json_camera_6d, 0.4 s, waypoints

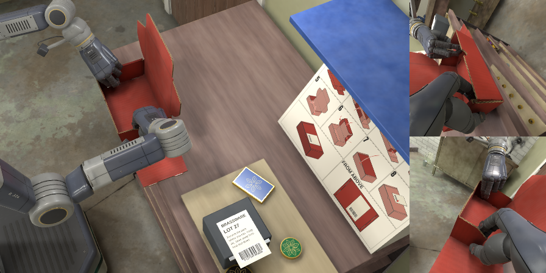R -167 -3 1296, -21 42 88, -38 -87 32, 0, tips 16 40 124, 24 54 126, 6 53 125, -10 42 56, -22 42 51. L -260 -161 1397, 31 29 91, -49 -77 41, 3, tips 11 -33 124, 22 -50 124, 8 -51 124, -10 -44 56, -22 -42 51. Base. Camera 1878, 0 -54 -84
{"right": {"position": [-0.167, -0.003, 1.296], "rotation": [-0.902, 0.266, -0.340, -0.378, -0.867, 0.324], "gripper": 0.000, "thumb": [0.016, 0.040, 0.124], "index": [0.024, 0.054, 0.126], "middle": [0.006, 0.053, 0.125], "ring": [-0.010, 0.042, 0.056], "little": [-0.022, 0.042, 0.051]}, "left": {"position": [-0.260, -0.161, 1.397], "rotation": [-0.812, 0.575, 0.099, -0.492, -0.767, 0.412], "gripper": 0.003, "thumb": [0.011, -0.033, 0.124], "index": [0.022, -0.050, 0.124], "middle": [0.008, -0.051, 0.124], "ring": [-0.010, -0.044, 0.056], "little": [-0.022, -0.042, 0.051]}, "base": [0.000, 0.000, 0.000]}

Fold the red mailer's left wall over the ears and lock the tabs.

{"right": {"position": [-0.167, 0.005, 1.305], "rotation": [-0.912, 0.298, -0.284, -0.377, -0.881, 0.287], "gripper": 0.000, "thumb": [0.013, 0.047, 0.121], "index": [0.022, 0.045, 0.122], "middle": [0.006, 0.051, 0.124], "ring": [-0.011, 0.043, 0.055], "little": [-0.021, 0.041, 0.052]}, "left": {"position": [-0.260, -0.161, 1.398], "rotation": [-0.817, 0.568, 0.104, -0.485, -0.773, 0.409], "gripper": 0.000, "thumb": [0.012, -0.065, 0.110], "index": [0.019, -0.034, 0.116], "middle": [0.005, -0.040, 0.118], "ring": [-0.010, -0.044, 0.056], "little": [-0.022, -0.041, 0.051]}, "base": [0.000, -0.001, 0.000]}
